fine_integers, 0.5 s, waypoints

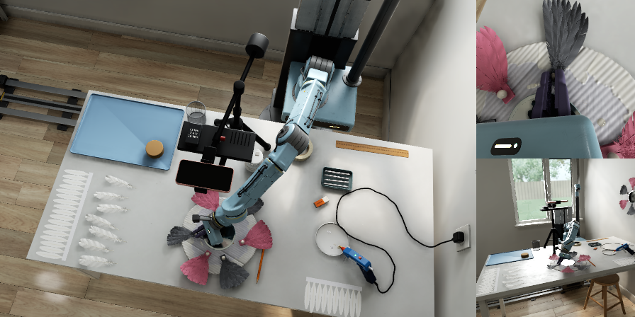R 796 -363 26, 41 -65 -64, -85 -53 0, 6. Base. Camera 1151 -206 1617, -40 -3 -92, -18 98 4
79588,-36340,2550,22097,-12198,10412,638,0,0,0

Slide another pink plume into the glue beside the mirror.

79067,-36570,2762,22142,-12216,10336,2138,-3,1,0
